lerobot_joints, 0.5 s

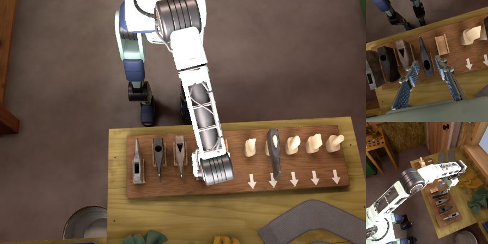R joints -11 56 1 63 3 80 11, 566 128 176, -33 0 -94, 1 100 0, 47. Torso joints 435. Base. Camera 844 41 1262, -35 2 -94, 6 100 0
{"j1.pos": -11.0, "j2.pos": 56.5, "j3.pos": 1.2, "j4.pos": 62.6, "j5.pos": 2.8, "j6.pos": 79.9, "j7.pos": 11.3, "grip.pos": 34, "t1.pos": 435.2, "forward.pos": 0.0, "left.pos": 0.0, "turn_left.pos": 0.0}

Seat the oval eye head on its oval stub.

{"j1.pos": -10.5, "j2.pos": 57.0, "j3.pos": 1.1, "j4.pos": 63.1, "j5.pos": 2.8, "j6.pos": 78.6, "j7.pos": 10.9, "grip.pos": 34, "t1.pos": 435.2, "forward.pos": 0.0, "left.pos": 0.0, "turn_left.pos": 0.0}
